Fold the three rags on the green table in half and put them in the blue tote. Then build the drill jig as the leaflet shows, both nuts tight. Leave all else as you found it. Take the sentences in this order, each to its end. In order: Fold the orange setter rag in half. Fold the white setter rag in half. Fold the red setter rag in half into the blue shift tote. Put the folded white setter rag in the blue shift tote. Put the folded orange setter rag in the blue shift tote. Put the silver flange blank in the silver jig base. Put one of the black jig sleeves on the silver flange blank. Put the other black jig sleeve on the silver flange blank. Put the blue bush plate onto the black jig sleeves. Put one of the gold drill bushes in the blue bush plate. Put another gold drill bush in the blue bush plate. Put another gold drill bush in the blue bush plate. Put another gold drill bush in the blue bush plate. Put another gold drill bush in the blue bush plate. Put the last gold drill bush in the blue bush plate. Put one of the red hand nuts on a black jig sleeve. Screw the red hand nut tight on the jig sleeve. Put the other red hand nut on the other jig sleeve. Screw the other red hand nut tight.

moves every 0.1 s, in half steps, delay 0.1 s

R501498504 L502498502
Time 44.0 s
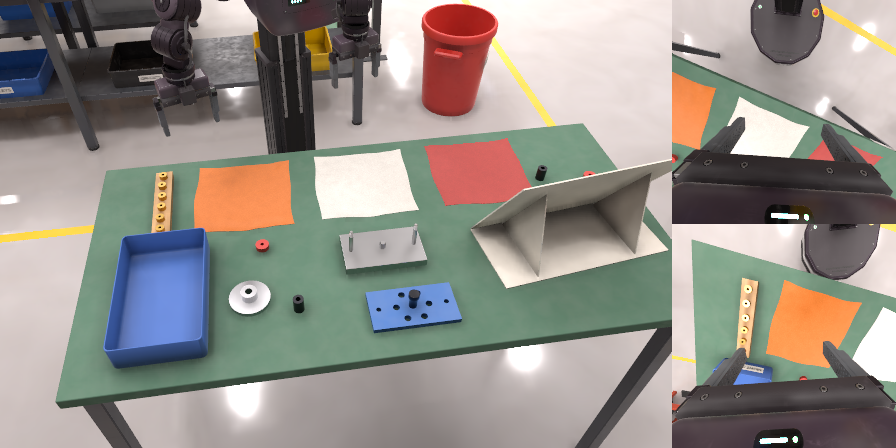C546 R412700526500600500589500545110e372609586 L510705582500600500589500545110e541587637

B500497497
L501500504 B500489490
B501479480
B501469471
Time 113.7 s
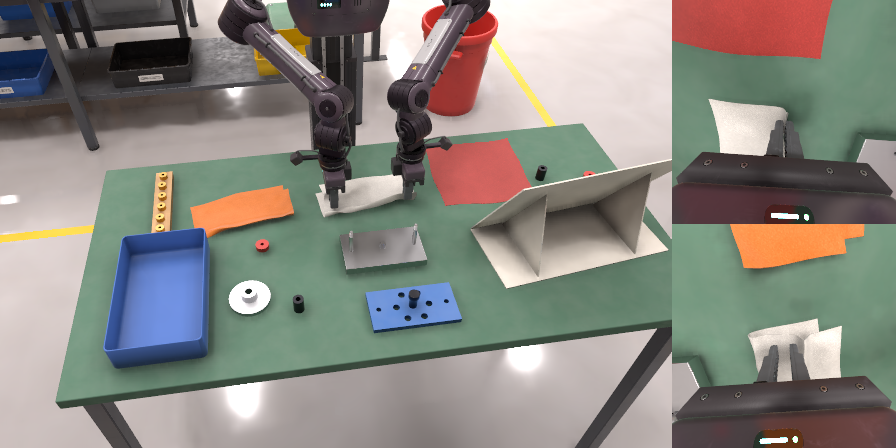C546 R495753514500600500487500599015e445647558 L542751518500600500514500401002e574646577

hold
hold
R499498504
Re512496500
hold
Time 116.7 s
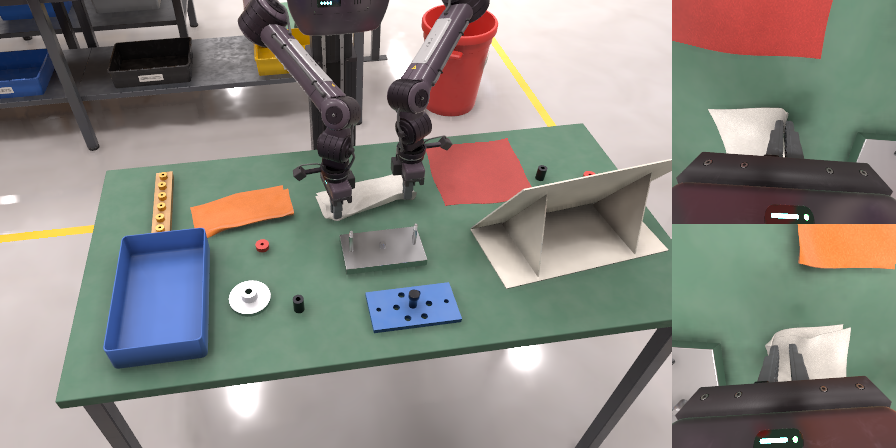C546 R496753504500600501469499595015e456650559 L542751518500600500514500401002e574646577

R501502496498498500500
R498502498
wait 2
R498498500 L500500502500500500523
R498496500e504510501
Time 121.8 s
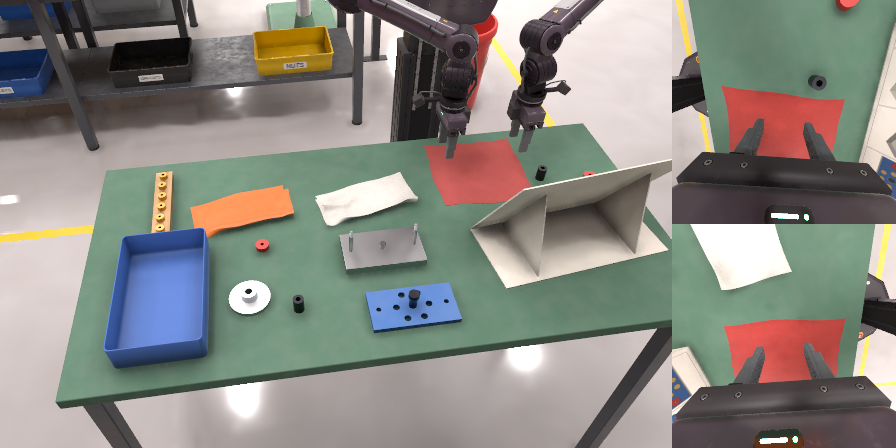C546 R569733543500600500487500599056e505637572 L617733549499600500513500401056e667633594

hold
hold
hold
R501504504 L504506503
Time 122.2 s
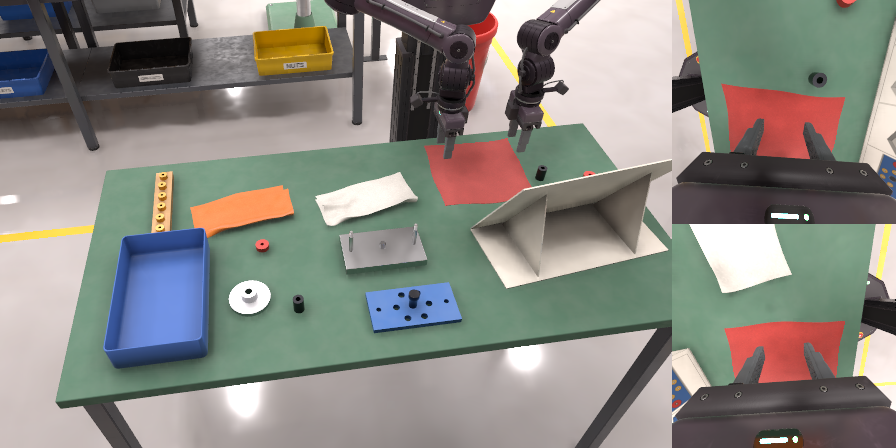C546 R568733543500600500487500599056e505637572 L616733549500600500513500401056e667633595

R499512504 L501512504
R499520504 L501520504
R499528504 L503526505
R499536504 L505536505
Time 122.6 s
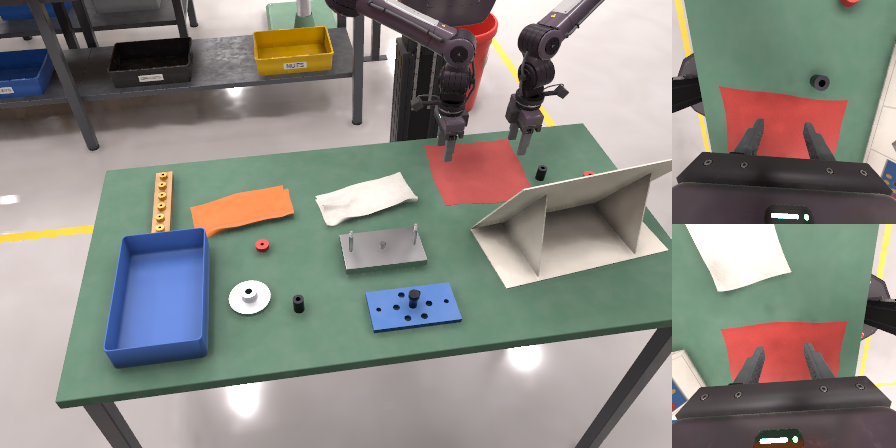C546 R568737544500600500487500599056e505639572 L617737549500600500513500401056e667634594

R501540506500498500500 L507542504
R501542506 L505544503
R501542504 L504542503
R499536504 L501536504500498500500
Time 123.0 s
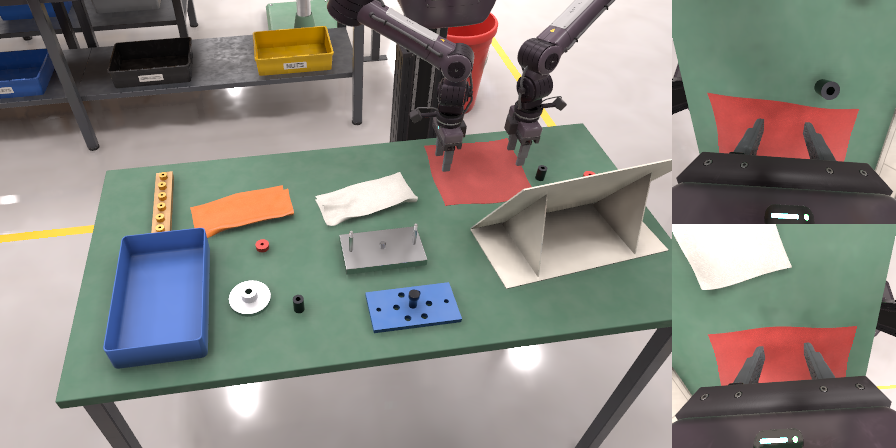C546 R568746544500600500486500599056e506644571 L618746549499600500513500401056e667639593

R499530504 L501530504
R500522502 L502522502
R500516502 L500516502
L499508504
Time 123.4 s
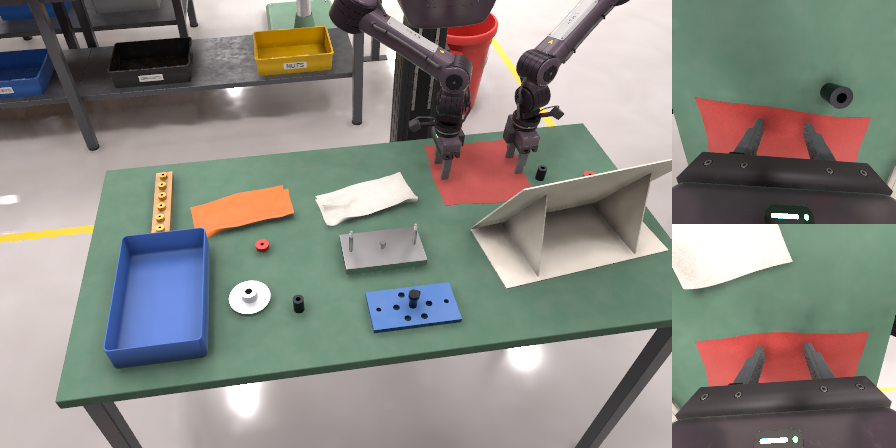C546 R568753544500600500486500599056e508648570 L618753550499600500514500401056e666644592

hold
hold
hold
R500500502
R500502502 L500502502
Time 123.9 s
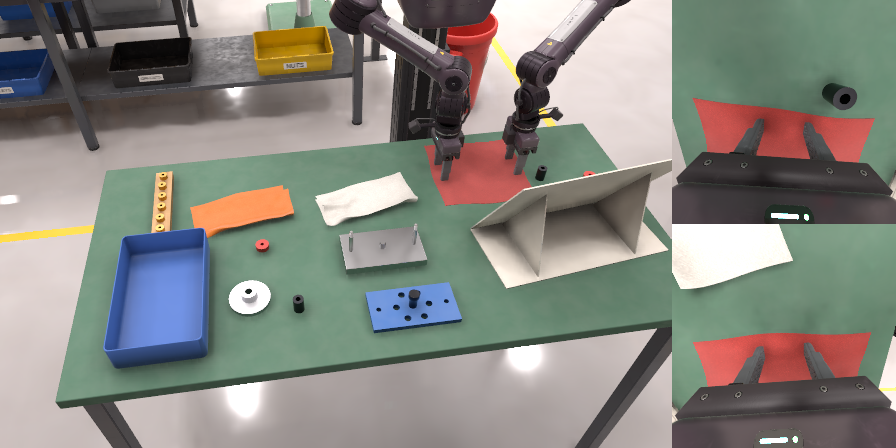C546 R568753544500600500486500599056e508649570 L618753550499600500514500401056e666645592

R499504504 L500504502
R499504504 L500504502
R500504502 L500506502
R500506502
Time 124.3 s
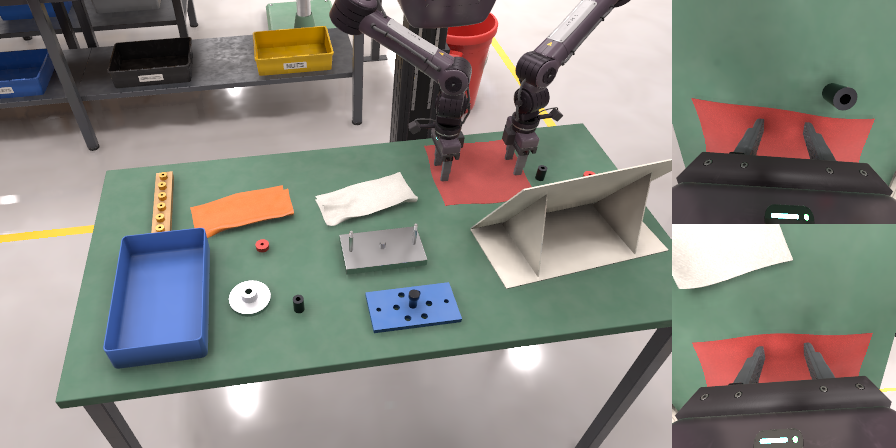C546 R568754544500600500486500599056e508649570 L618754550500600500514500401056e666645592

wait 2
R499506504500500500490 L500506502500500500490
R499504504500500500490 L500506502500500500490
R499504504500500500490 L500506502500500500490
hold
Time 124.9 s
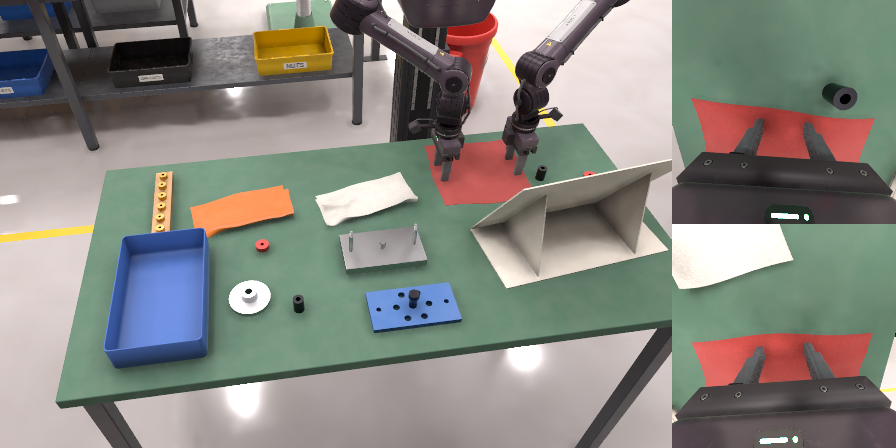C546 R568754544500600500486500599056e508649570 L618754550500600500514500401056e666645592

R500506502 L502504502500500500490
R500506502500500500490 L502504502500500500490
R500504502500500500490 L502504502500500500490
R500504502500500500490 L502506502
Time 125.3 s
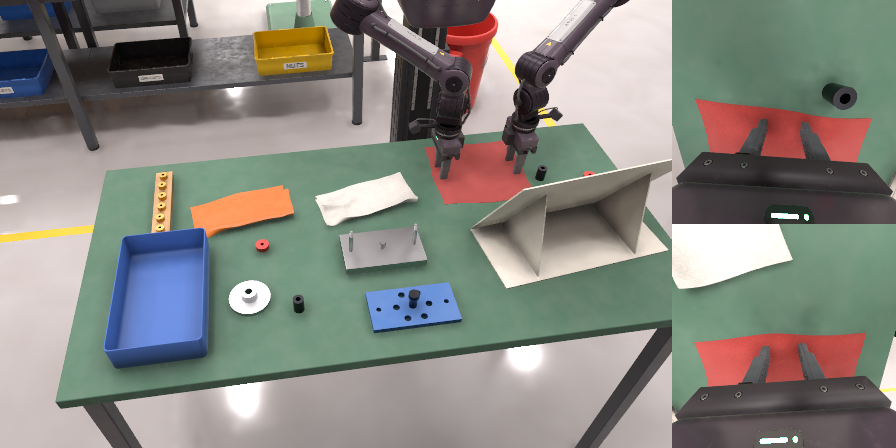C546 R568754545500600500486500599038e508649570 L618754550500600500514500401047e666645592

R500506500500500500490 L500506502500500500490
R500506502500500500490 L502506502500500500490
hold
R500500500 L500500500
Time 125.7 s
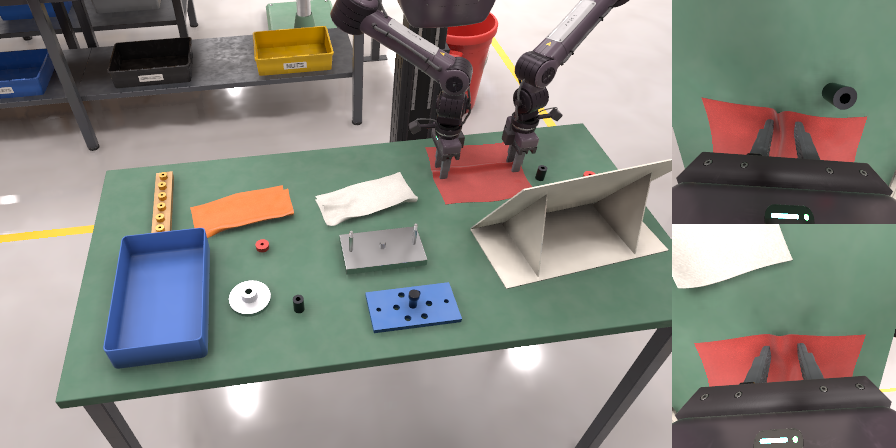C546 R568754545499600500486500599038e509649570 L618754550500600500514500401029e665645592

R500500500500500500490
R500500502500500500504
R499500504500500500509
R500500502
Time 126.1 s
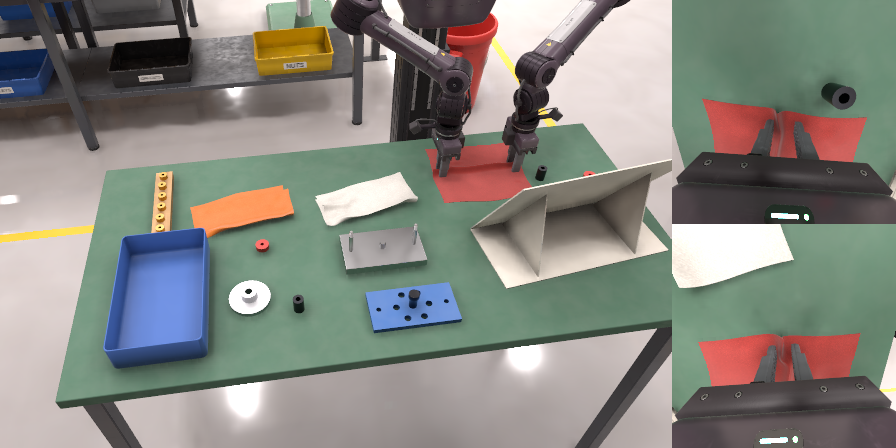C546 R568754544499600500486500599021e509649570 L618754549500600500514500401028e665645592

hold
hold
R500500502500500500492 L500500502500500500492
R500502502
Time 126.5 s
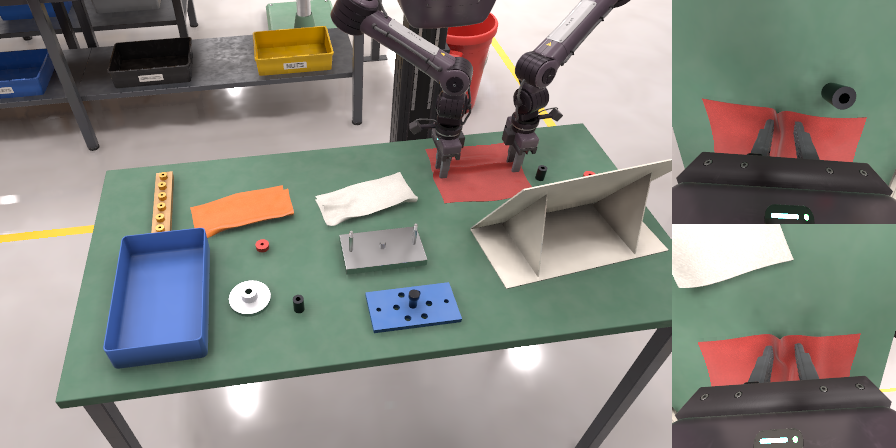C546 R568754544499600500486500599030e509649570 L618754550500600500514500401028e666645592

R500502502500500500492 L500502502
R500504502 L500504502
R500504502500500500493
R500506502
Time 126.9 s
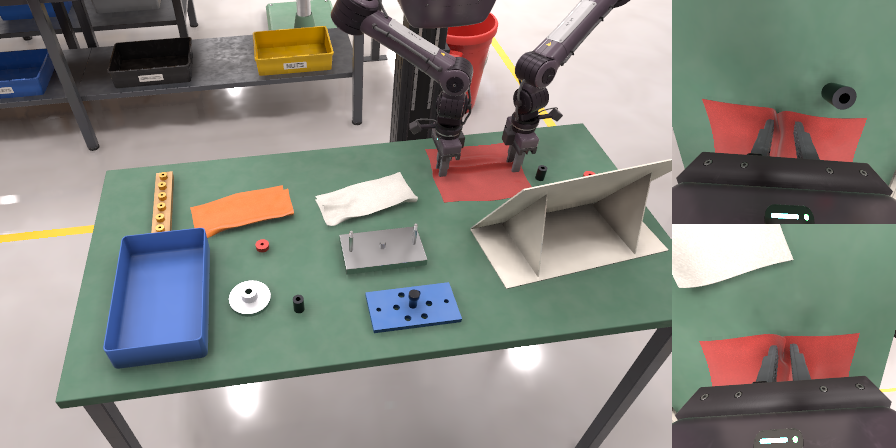C546 R568754544499600500486500599017e509649570 L618754550500600500514500401028e665645592

R500506502500500500496
L502506502500500500492
R500504502500500500497
L502504502500500500494
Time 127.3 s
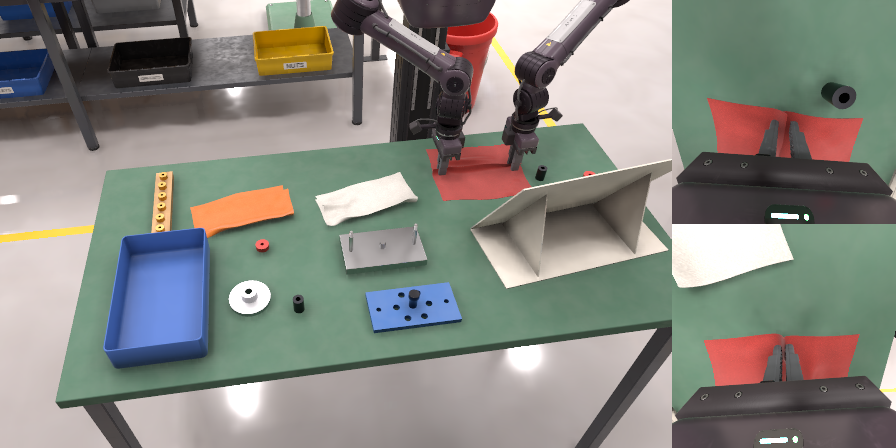C546 R568754544499600500486500599005e509649570 L618754549500600500514500401015e665645592

hold
L502506500500500500497
hold
R498506502 L502504498498500500497
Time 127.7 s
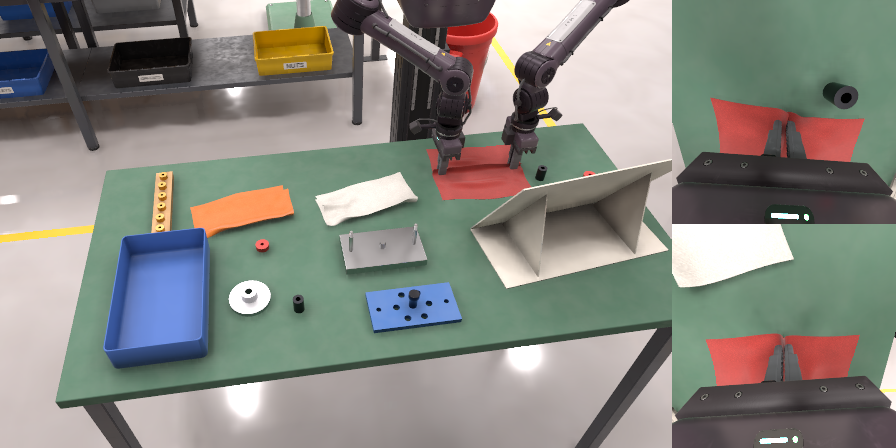C546 R568754544499600500486500599003e509649570 L618754550500600500514500401006e665645592

hold
hold
hold
L502504498500500500497
hold
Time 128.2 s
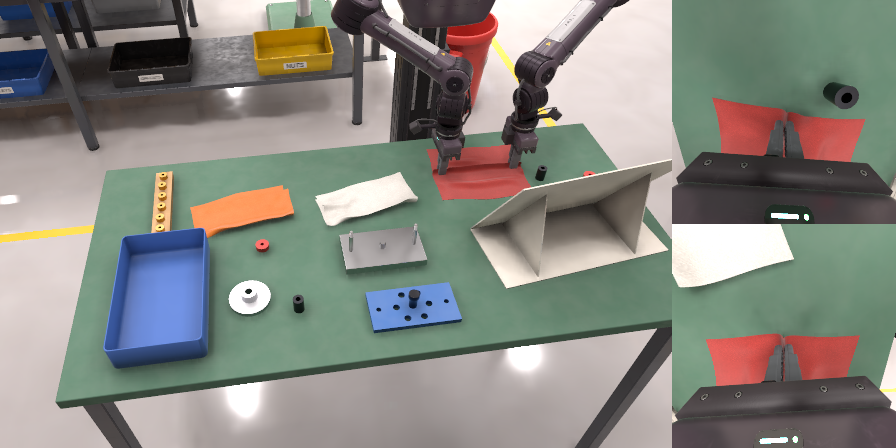C546 R568754544499600500486500599003e509649570 L618754550500600500514500401002e665645592

hold
R497498504 L502498498
R497490504 L502490498
R497478504 L500478502
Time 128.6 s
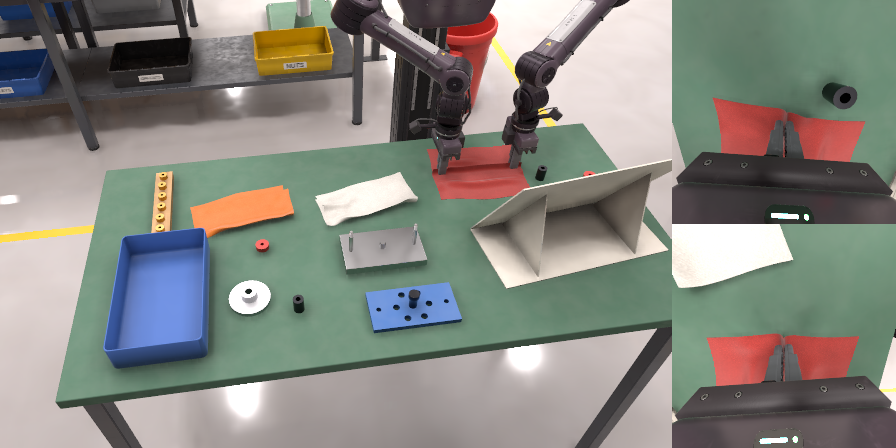C546 R568754545499600500486500599003e509649570 L618753550500600500514500401002e666645592

R499466506 L498466508
R496458509 L498456512
R495454513 L497452516
R495452513 L497452516
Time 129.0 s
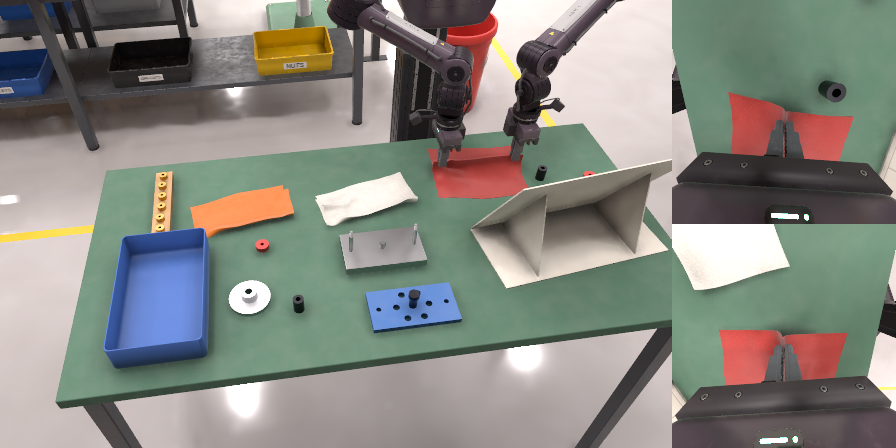C546 R568746545500600500486500599003e506646571 L618746551500600499514499401002e668641593

R495454515500502500500 L496454518
R492454517e489474506 L494456517
R494454519500500500500e494462507 L496456522
R494456521e494456509 L495456524
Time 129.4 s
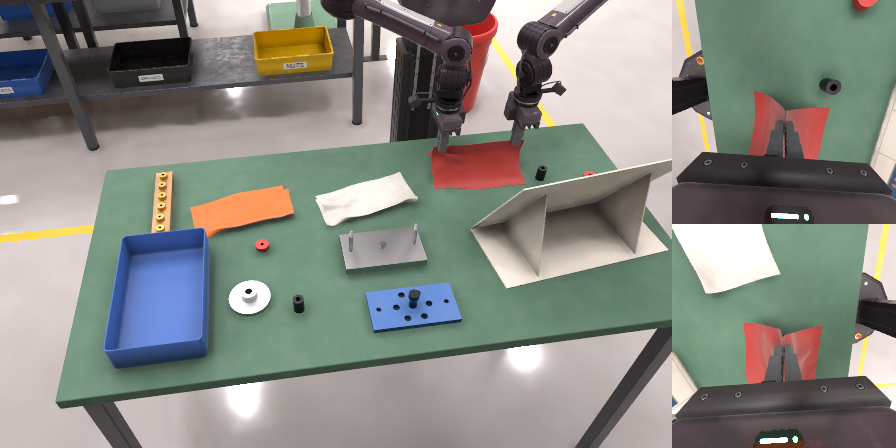C546 R567736549500600500487500599003e503640572 L617736554500600499514499401002e670636595

R493456523e488466510 L495456525
R493458523e486474509 L495458525
R493460523e492468511 L495460525
R494464521e496464511 L495464524
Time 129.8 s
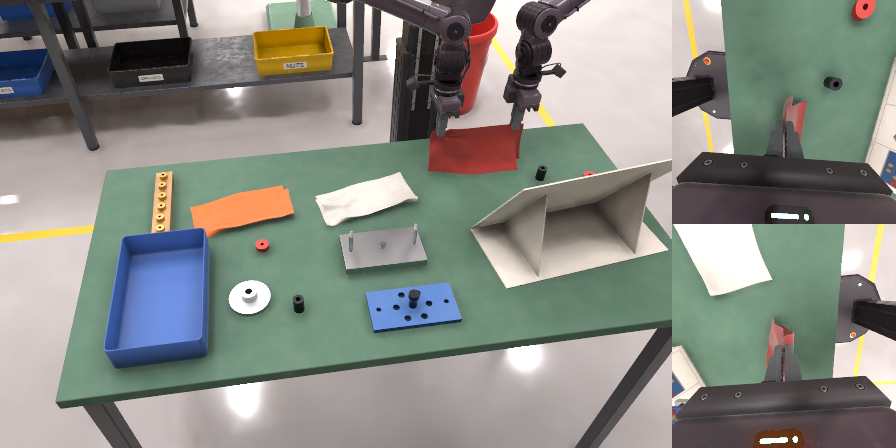C546 R565726553500600500487500599003e500632574 L616726559500600499514499401002e673631598

R494470519e496472509 L496470522e501480506
R497478516 L497478516e497480505
R498484512 L498486512e495484503
L498492508e496490501
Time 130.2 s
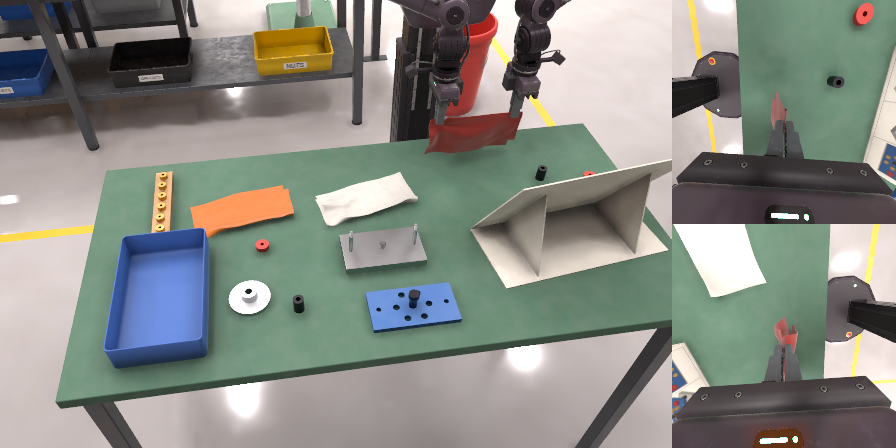C546 R564721557500600500486500599003e498626577 L615721563500600500514500401002e674627600

hold
hold
hold
hold
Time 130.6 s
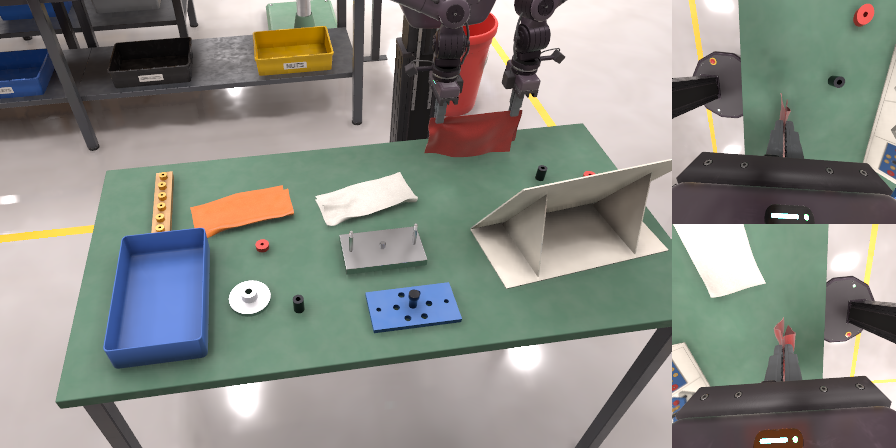C546 R564720557500600500487500599003e498626577 L614720563500600500514500401002e673625601

hold
hold
hold
hold
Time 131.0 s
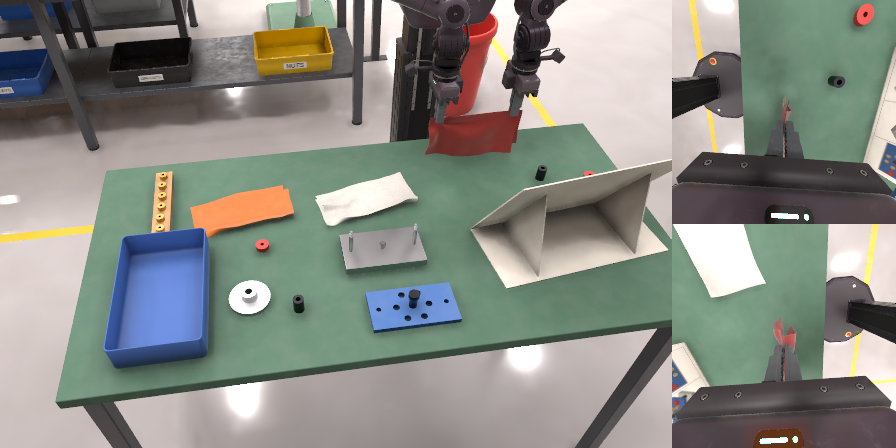C546 R564720557500600500486500599003e498626577 L614720564500600500514500401002e673625601

hold
hold
hold
R498500498 L501502496
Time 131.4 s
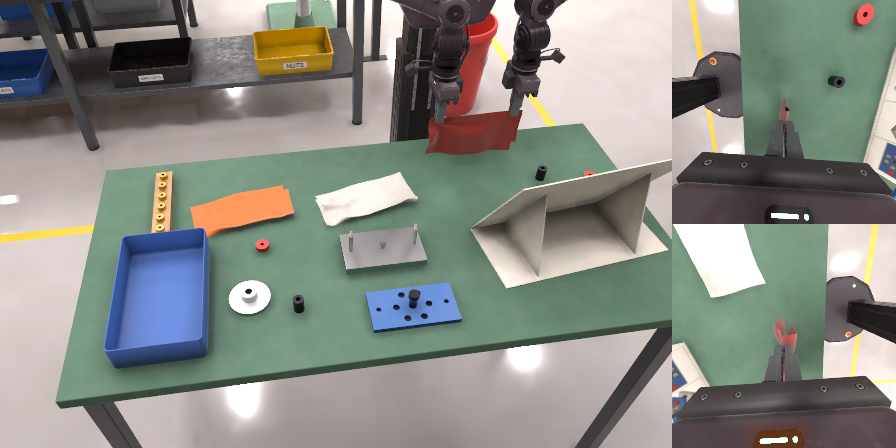C546 R564720557500600500486500599003e498626577 L614720563500600500514500401002e673625601

R500502492 L502504492
R501506484 L503506486
R502510478 L504510480
R503514474 L505514475
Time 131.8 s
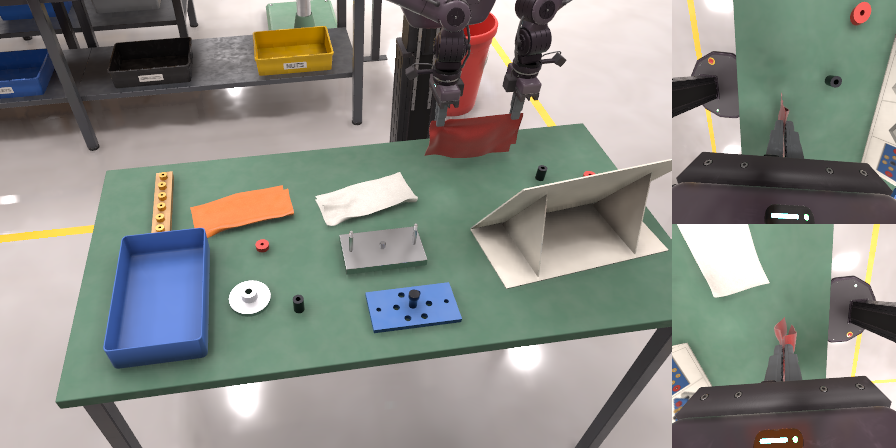C546 R565721554500600500486500599003e499626577 L615721561500600500514500401002e673626600

R504518470 L504518470
R502518470 L504518470
R502520470 L504520470
R504522470 L504522472
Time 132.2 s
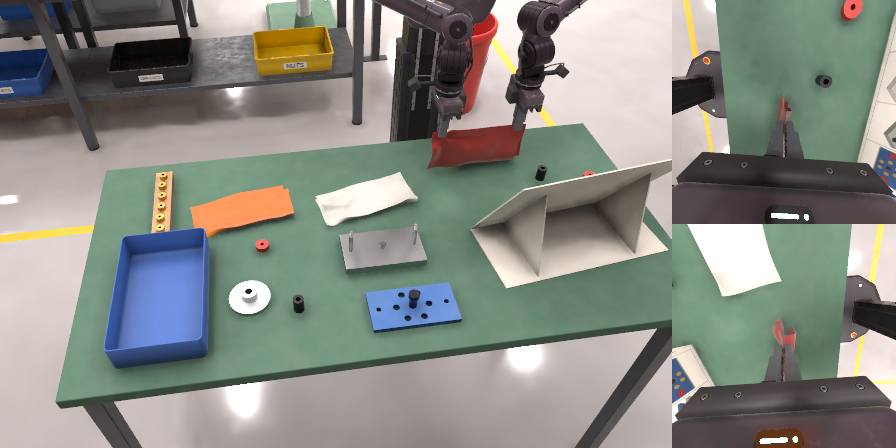C546 R566725547500600500486500599003e502629575 L616725554500600500514500401002e670628598

R504522472 L506522473
R503524474 L506524473
R503524474 L503524474
R503526474 L503526476
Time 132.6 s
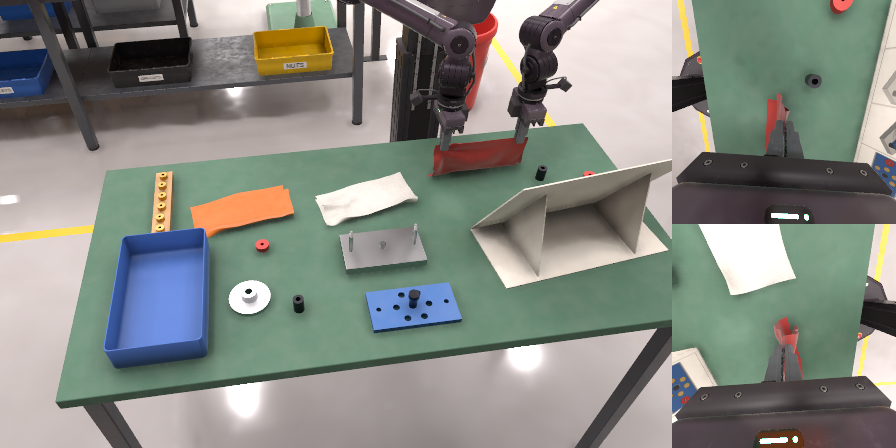C546 R567731540500600500487500599003e506632573 L617731547500600500514500401002e667632595

R503526474e524512493 L505526476
R503526476 L505526475
R503526476 L503526474
R503528476 L503526476e474516487
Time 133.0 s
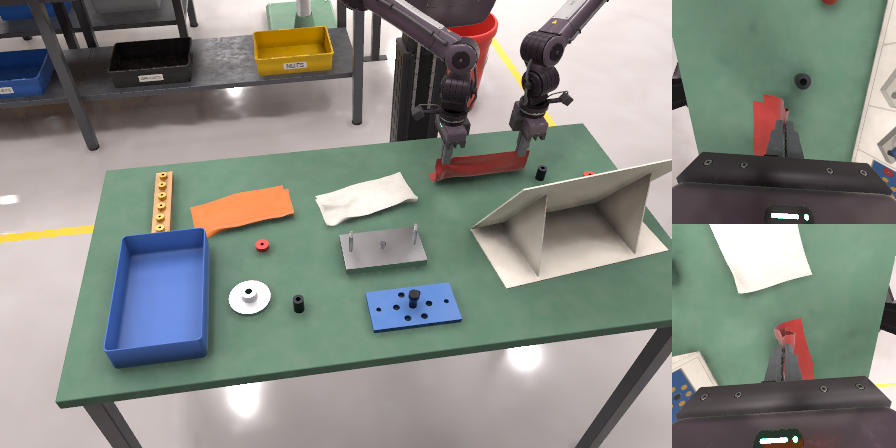C546 R568737534500600500487500599003e510635571 L618737541500600500514500401002e663636592

R501528474 L503526476e472516486
R501526474 L503526474
R503526476 L505526476
R503526476 L505526476
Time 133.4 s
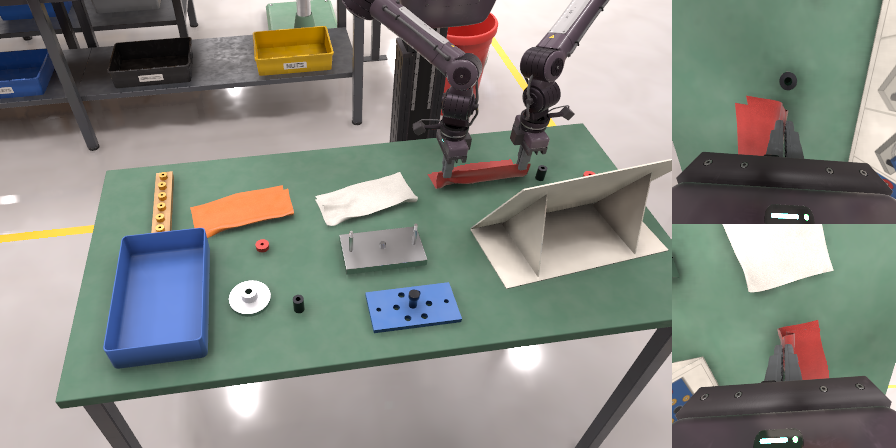C546 R568744528500600500487500599003e515639570 L618744535500600500514500401002e658639589

R503526476 L505526476
R502522480 L504522478
R501518484 L503518484
R500512488 L502512488
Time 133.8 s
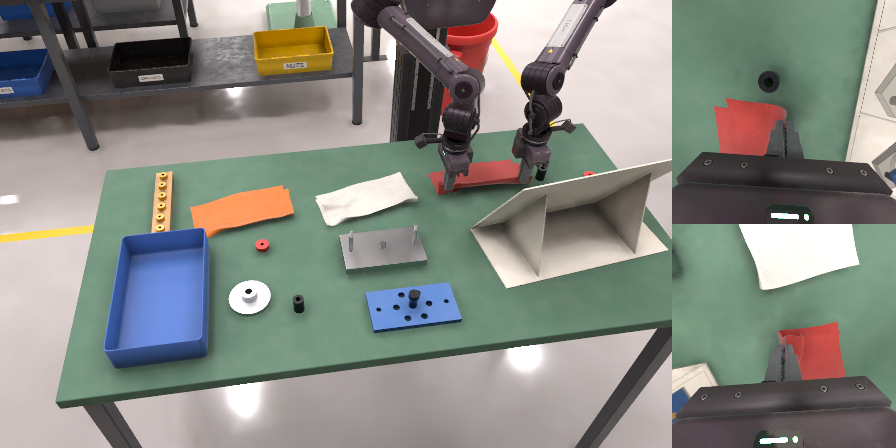C546 R569749523500600500487500599003e521644569 L619749529500600500514500401002e654644587

R499508494 L502508492
hold
R500500502
hold
hold
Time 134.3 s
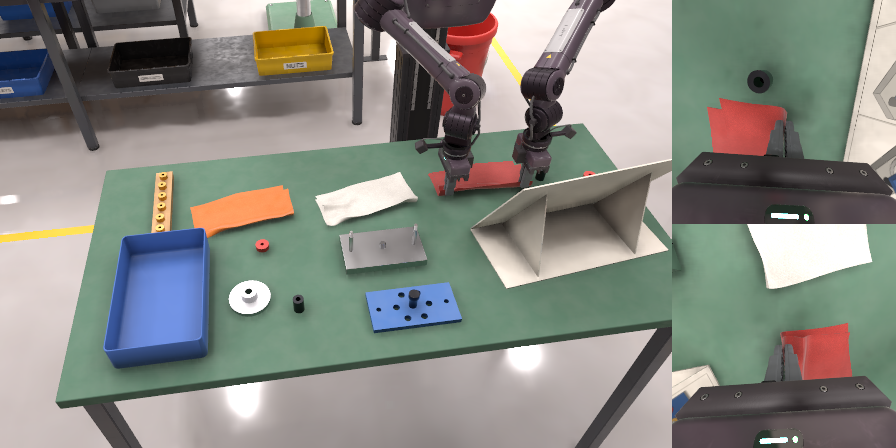C546 R570751521500600500487500599003e523646569 L619751527500600500514500401002e652646587

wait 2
R497492505 L499492506
R498482508 L500482508
R498472512 L500472512
R497464516 L498464518
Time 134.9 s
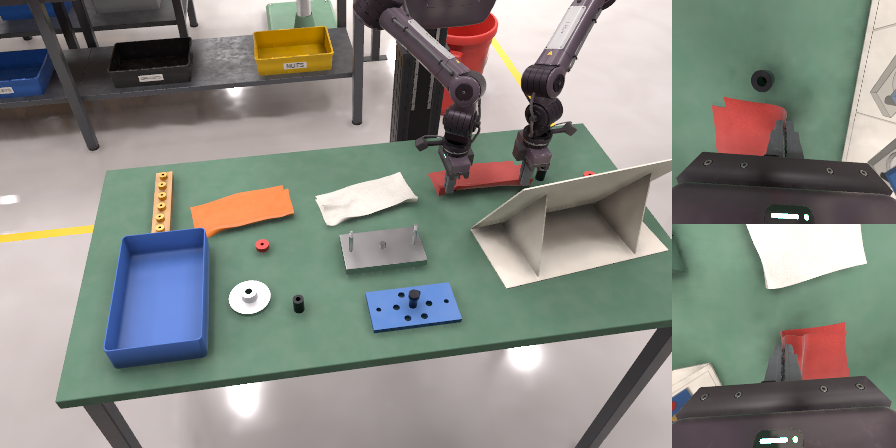C546 R569748521500600500487500599003e522645569 L619748528500600500514500401002e653645587

R496452520 L498454522
R495446524500498498500 L499446524
R495446525e482466507 L497444526e514462511
R496446528 L496446528
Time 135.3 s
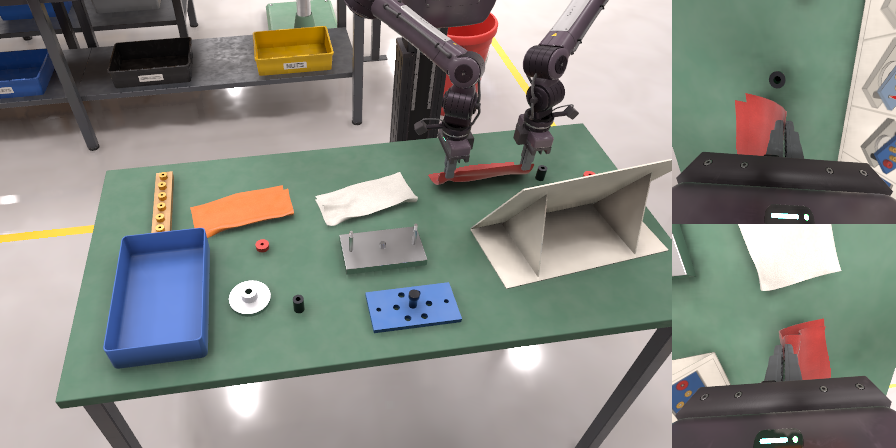C546 R569738526501600500486500599003e516639570 L619738532500600499514499401002e657639589

R496446530 L498448530
R496446530 L498448530
R496448530 L498448530
R496448532502502502500 L498448530
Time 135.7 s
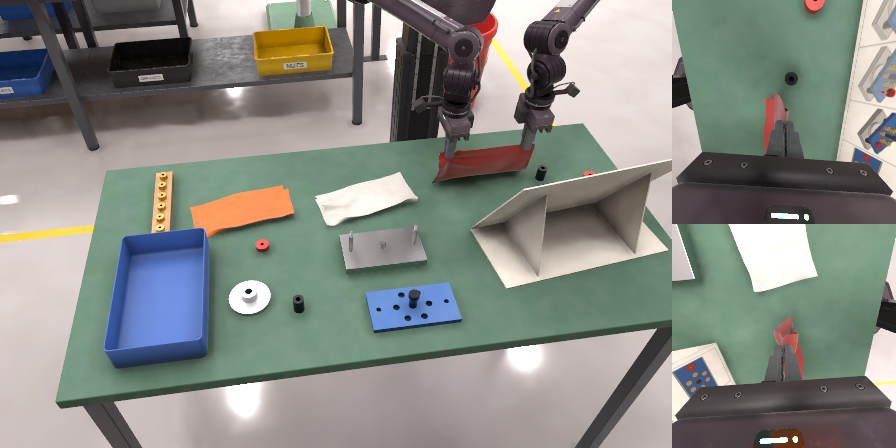C546 R568726531501600500486500599003e511631572 L618727538500600499514499401002e662631593

R503452535502504500500 L504452529500504500500
R510454539500508500500 L513454527500508500500
R516458540500512500500e504472509 L520458522502510500500
R520462541500514500500e514462511 L525462517502512498500
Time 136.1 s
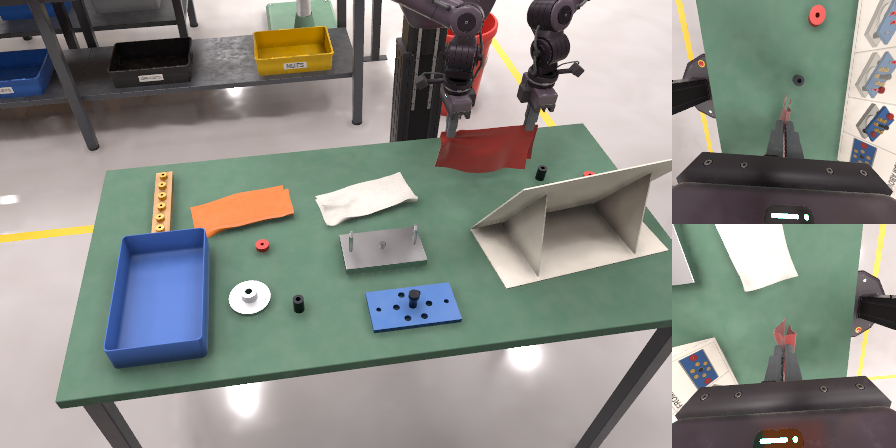C546 R569716539501600500490500600003e507626574 L620716544500600499510499400002e667625597

R526466542500514500500e517472508 L528466514500516498500
R528468542502516500500e521472508 L530468514500518500500
R530470541502518500500e527470510 L530470512500518500500
R534470542500518500500 L533472509500518500500
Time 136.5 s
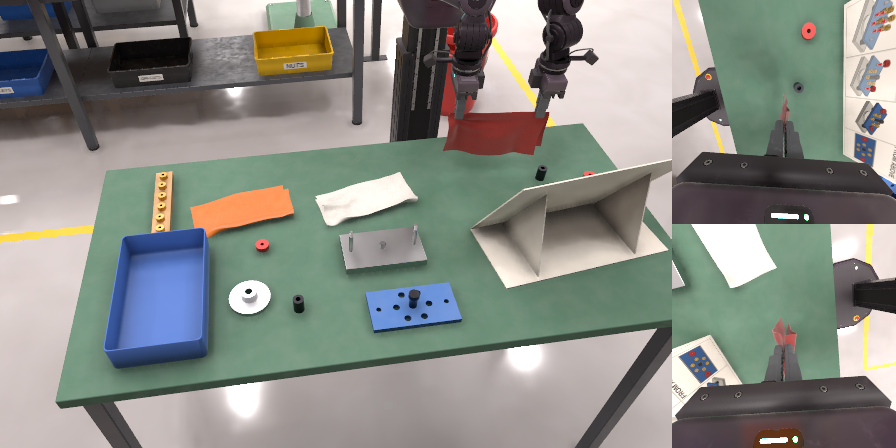C546 R575709548501600500502500600003e509618577 L626709547500600500498500400002e671621602

R536472542500518500500e525484505 L533472509500518500500e511480518
R534474542500518500500e531474508 L533474509500518500500e504472519
R535476540500518500500e531478508 L531476506500520498500e500470520
R537476540500520500500e530490504 L531476506500520500500e503476517
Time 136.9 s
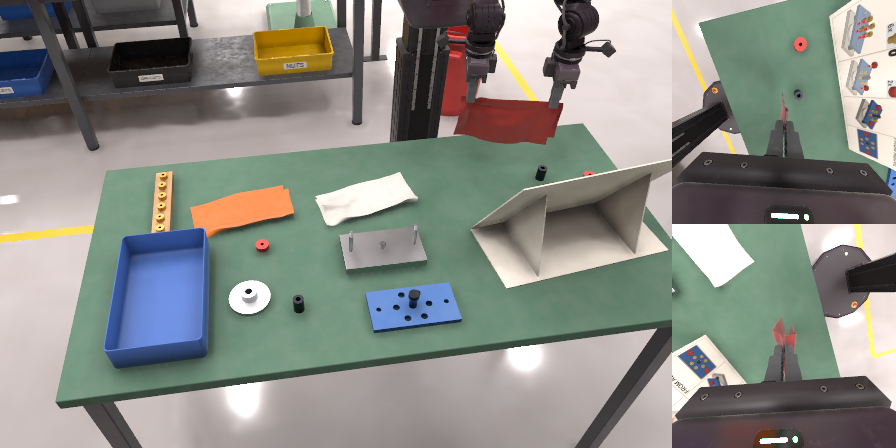C546 R583703556500600500516500599003e514613579 L633703548500600500484500401002e675616607

R539478539502520500500e536490503 L531476506500520500500
R539478539502518500500e536478512 L530478504500518500500
R534482533500516500500e531482510 L525482505500516498500
R527484528500514500500e524492505 L521484506500514498500
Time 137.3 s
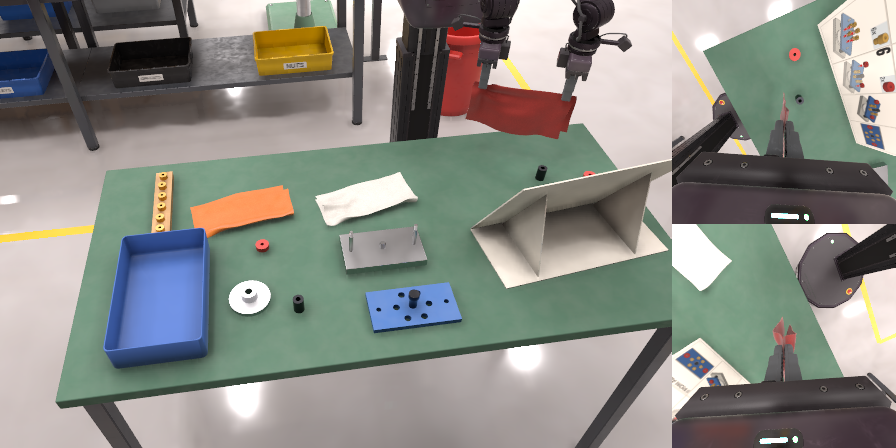C546 R592698565500600500531500595003e520609581 L640699549499600500469500405002e677611612

R518488520500512500500 L514488503500510500500
R511492515500508500500 L508492502500508500500
R504496509
L500496502
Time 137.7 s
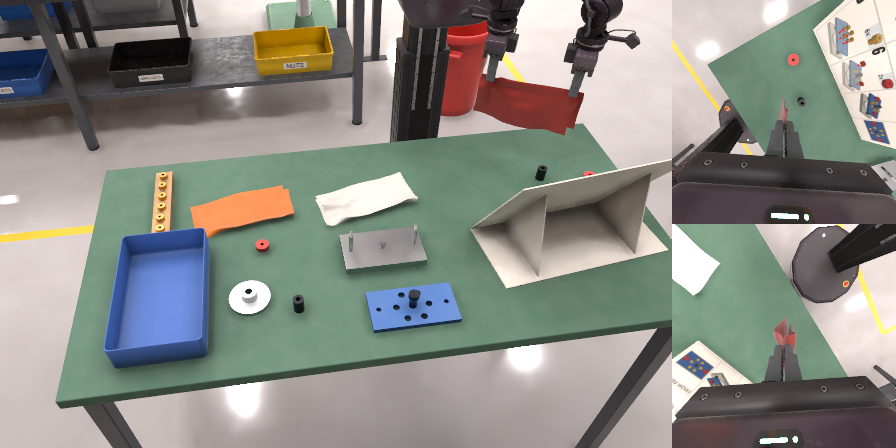C546 R596696568500600500538500593003e524607582 L643697549500600500462500407002e678610614

hold
hold
hold
hold
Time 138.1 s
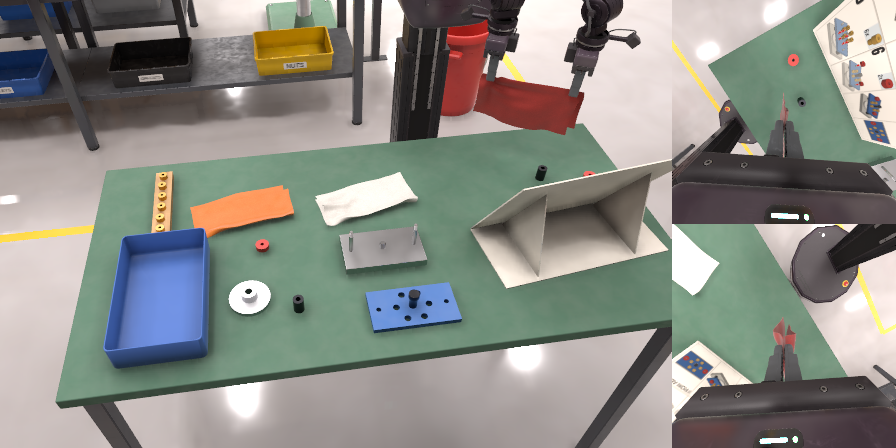C546 R596696568500600500538500593003e525607582 L643696549500600500462500407002e678610614

hold
R496500501
hold
hold
hold
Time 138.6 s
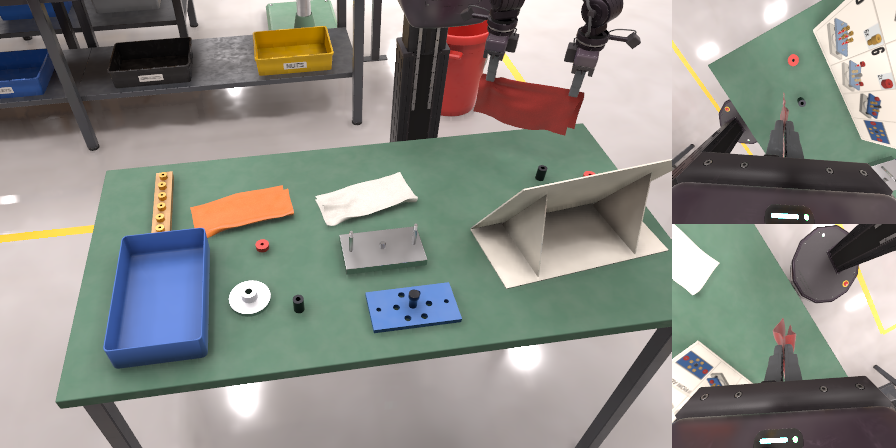C546 R596696568500600500538500593003e524607582 L643696549500600500462500407002e678610614

hold
B502497498
B506493496
B511488493
B515483490
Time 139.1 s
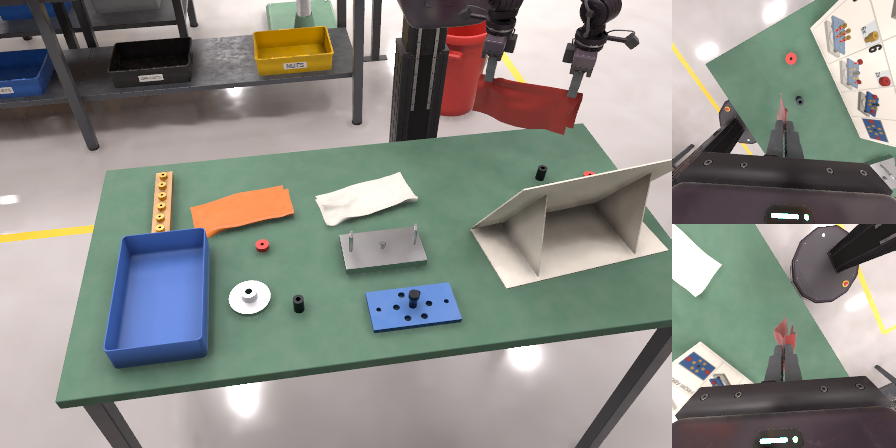C546 R594696567500600500538500592003e523607581 L641696548500600500462500408002e677610612

B519478487
B523473485
B526469483
B529465481
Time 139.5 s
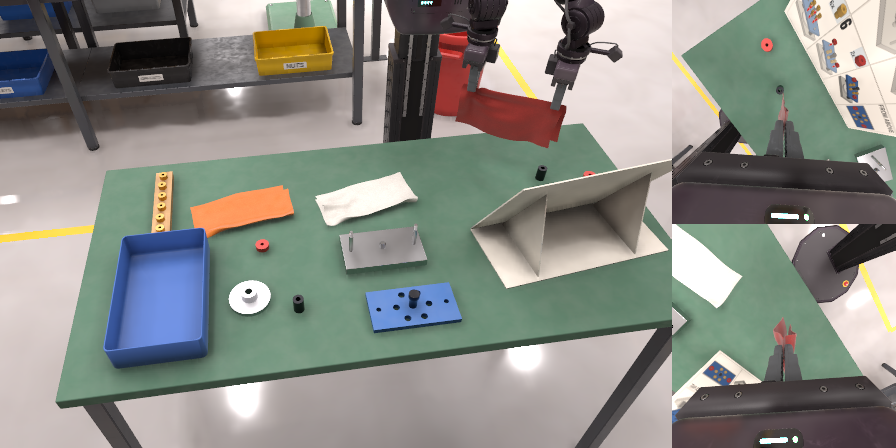C546 R580696555500600500542500591003e511607574 L626696534500600500458500409002e666610599

B532462478
B535459476
B537456475
B540452473
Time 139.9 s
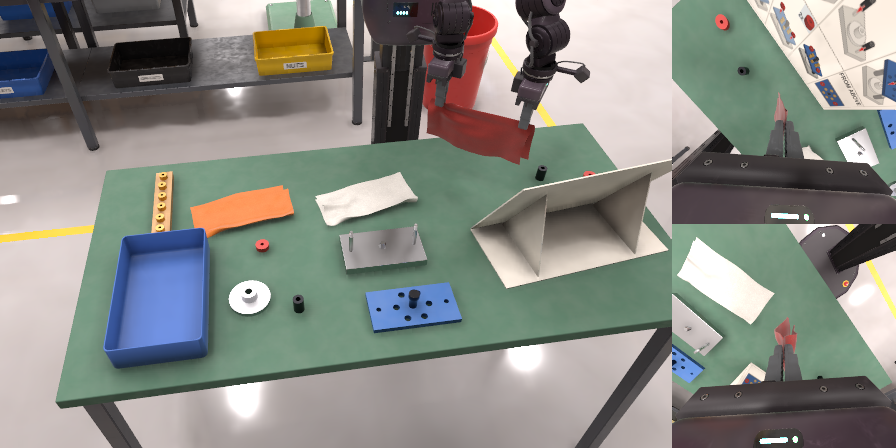C546 R557696539500600500548500588003e490607562 L602696514500600500452500413002e646610577

B542450472
B543448471
B544447470
B545445469
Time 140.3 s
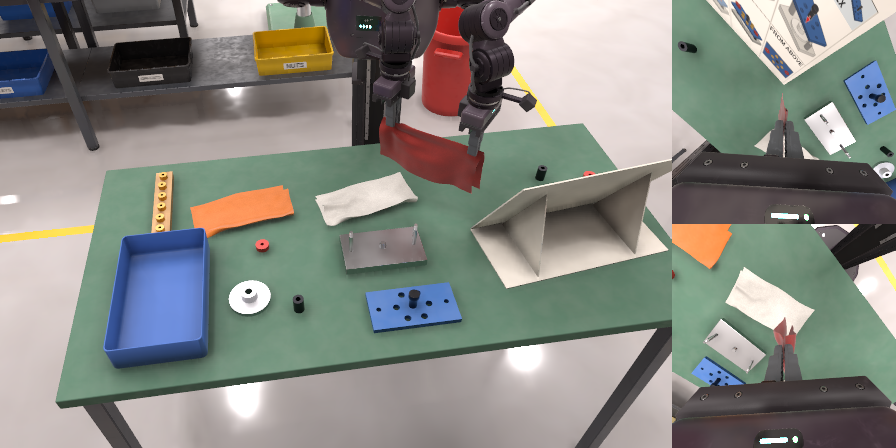C546 R525696519500600500556500583003e462607549 L568697491500600500444500417002e619610551

B546445469
B546445469
B545445469
B545445469
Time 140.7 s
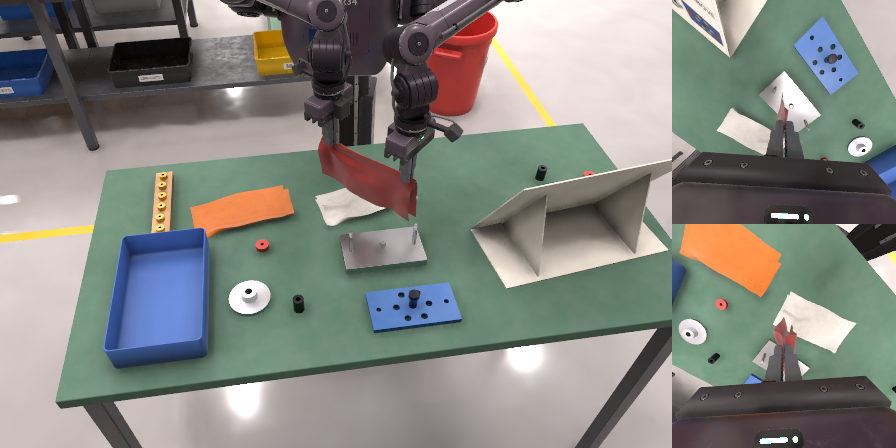C546 R489696502500600500563500577003e429607538 L529696470500600500436500423002e585610524

L499498504498500500500 B544447470
L499498504 B542449471
B541451472
B539453474
